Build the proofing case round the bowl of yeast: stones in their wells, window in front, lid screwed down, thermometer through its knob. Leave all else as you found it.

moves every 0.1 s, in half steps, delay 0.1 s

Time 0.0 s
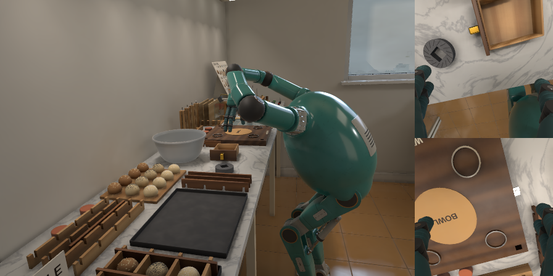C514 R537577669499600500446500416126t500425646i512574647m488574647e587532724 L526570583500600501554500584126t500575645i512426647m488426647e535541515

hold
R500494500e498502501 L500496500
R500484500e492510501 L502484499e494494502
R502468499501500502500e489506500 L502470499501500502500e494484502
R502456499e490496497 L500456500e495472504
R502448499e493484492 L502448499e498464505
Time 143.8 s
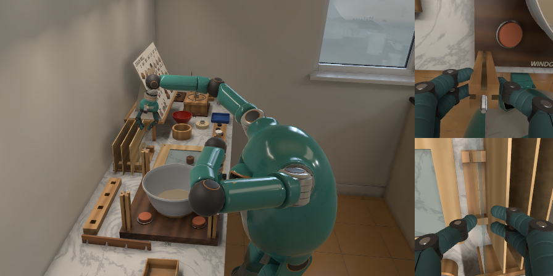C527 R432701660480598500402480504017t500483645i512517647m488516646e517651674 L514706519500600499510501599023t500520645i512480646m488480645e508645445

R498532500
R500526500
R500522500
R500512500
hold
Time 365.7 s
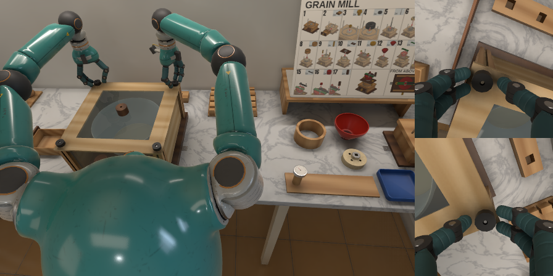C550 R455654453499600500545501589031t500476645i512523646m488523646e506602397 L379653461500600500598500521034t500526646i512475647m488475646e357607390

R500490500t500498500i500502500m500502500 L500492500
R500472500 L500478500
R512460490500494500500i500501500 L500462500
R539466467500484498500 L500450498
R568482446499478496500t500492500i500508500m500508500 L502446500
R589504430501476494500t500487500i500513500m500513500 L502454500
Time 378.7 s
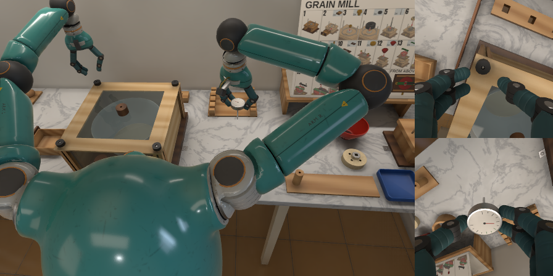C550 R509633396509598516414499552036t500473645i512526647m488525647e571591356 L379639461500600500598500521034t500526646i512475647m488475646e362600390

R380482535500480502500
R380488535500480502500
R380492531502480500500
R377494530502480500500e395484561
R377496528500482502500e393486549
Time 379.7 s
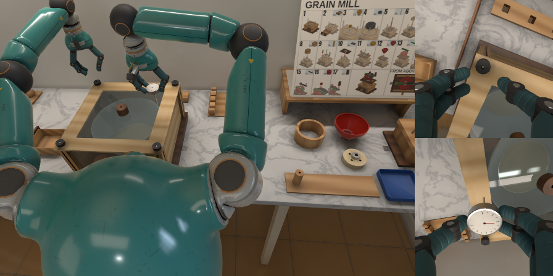C550 R443629411503598518402500518036t500473645i512526647m488525647e514585391 L379639461500600500598500521034t500526646i512475647m488475646e362600390

R390504523502484502500e396504496
R404504521502486502500e407502490
R429506514502490502500
R455512510500494502500
R479504506500496502500
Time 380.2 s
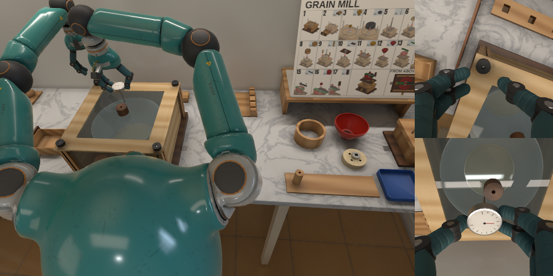C550 R416630416501598518400500505036t500473645i512526647m488525647e487587390 L379640461500600500598500521034t500526646i512475647m488475646e362600390

hold
hold
hold
R500502500
R500504498
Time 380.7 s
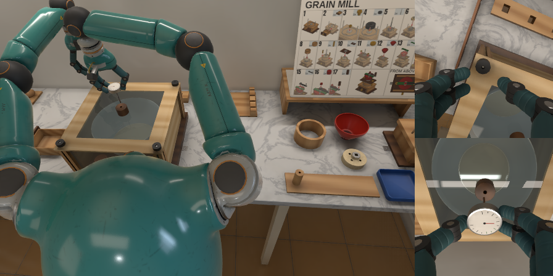C550 R413631417500598518400500503036t500473645i512526647m488525647e485587390 L379639461500600500598500521034t500526646i512475647m488475646e361600390

R499508496502500500500
R497508496
R497508496
R497508496
hold
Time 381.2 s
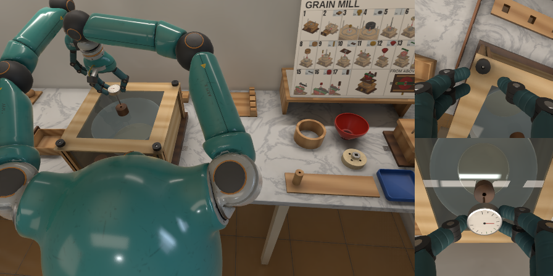C550 R412633416500598519400500503036t500473645i512526647m488525647e485588390 L379639461500600500598500521034t500526646i512475647m488475646e362600390

R500504498
R500506498
R500510500
R500512500
R500512500
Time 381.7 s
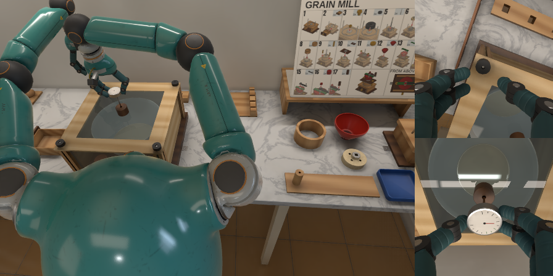C550 R412635416500598519400500503036t500473645i512526647m488525647e485589390 L379639461500600500598500521034t500526646i512475647m488475646e361600390

R500510500
R500510500
R500512500
R500512500
R500510500
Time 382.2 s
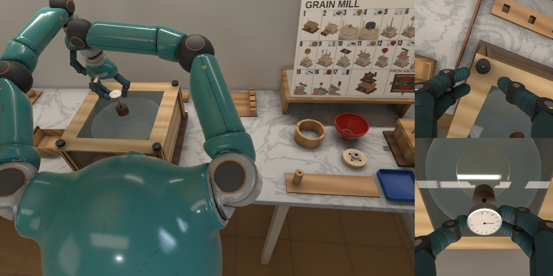C550 R412638416500598519400500503036t500473645i512526647m488525647e486591391 L379639461500600500598500521034t500526646i512475647m488475646e361600390

R500510500
R500510500
R500512500
R500512500
R500512500
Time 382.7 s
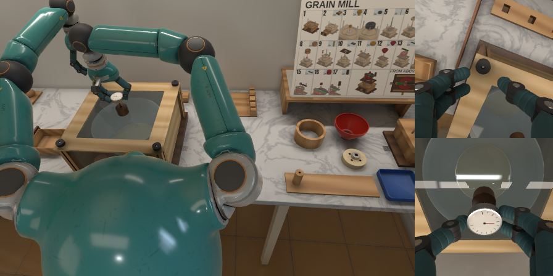C550 R412641416500598519400500503036t500473645i512526647m488525647e486592392 L379639461500600500598500521034t500526646i512475647m488475646e361600390

R500510500
R500510500
R500510500
R500510500
R500510500
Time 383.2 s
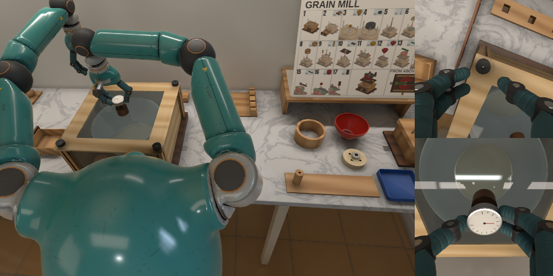C550 R412644416500598519400500503036t500473645i512526647m488525647e486594393 L379639461500600500598500521034t500526646i512475647m488475646e361600390

R500512500
R500512500
R500510500
R500510500
R500512500e500498500
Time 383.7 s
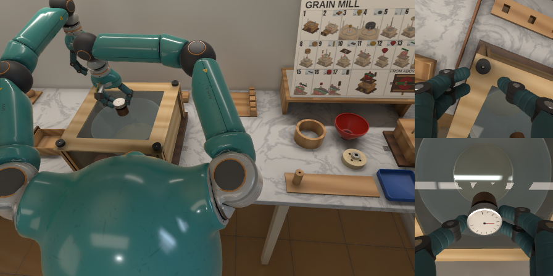C550 R412647416500598519400500503036t500473645i512526647m488525647e486595393 L379639461500600500598500521034t500526646i512475647m488475646e361600390

R500512500
R500510500
R500510500
R500500500
hold
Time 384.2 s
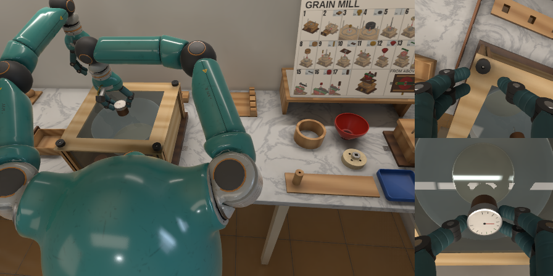C550 R412649416500598519400499503036t500473645i512526646m488525647e487596393 L379639461500600500598500521034t500526646i512475647m488475646e361600390

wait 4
Rt500512497i500491498m500490497
Rt500506499i500496499m500495499
Rt500499500i500501500m500501500
Rt500498500i500502500m500502500
Rt500497500i500503500m500503500
Rt500496500i500504500m500504500
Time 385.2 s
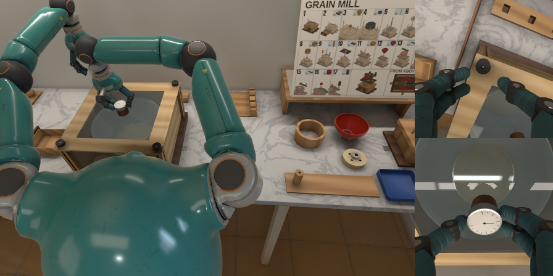C550 R412649416500598519400500503040t500471646i512528647m488527647e487596393 L379639461500600500598500521034t500526646i512475647m488475646e361600390

Rt500492500i500508500m500509500
Rt500494500i500506500
hold
hold
Rt500499500i500501500 Lt500502500i500499500m500498500
R500486500 L496496487t500510500i500490500m500490500
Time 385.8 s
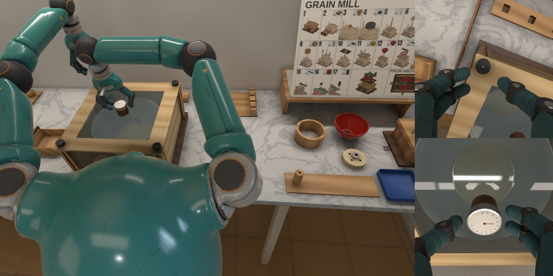C550 R412649416500598519400500503055t500464646i512535647m488536647e487596393 L379639461500600500598500521034t500526646i512475647m488475646e361600390

R500466500 L486488468t500518500i500482500m500482500
R510446498 L476478443t500520500i500479500m500480500
R526434497496500501500t500498500i500502500m500501500 L468474424m500485500
R556440496494500501500t500490500i500510500m500510500 L464470411
R582456496492500499500t500488500i500512500m500512500 L463468405
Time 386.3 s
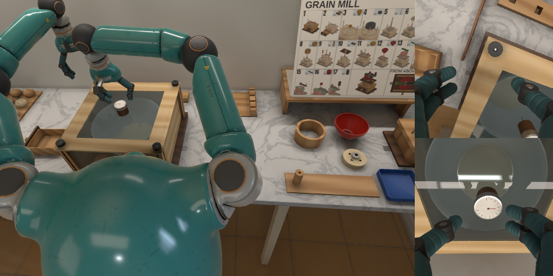C550 R415639416500598518400499503056t500463646i512536647m488536647e489591392 L374635450500600501598500521074t500546646i512455647m488455647e347598383

R599470495492500499500e592486502 L463466403
R602474492492500499500e595488498 L460466401
R600476493492500499500e592494494 L461468403
R600478493490500500500e592500490 L464470409498500498500
R601482495490500500500e589502484 L471480426
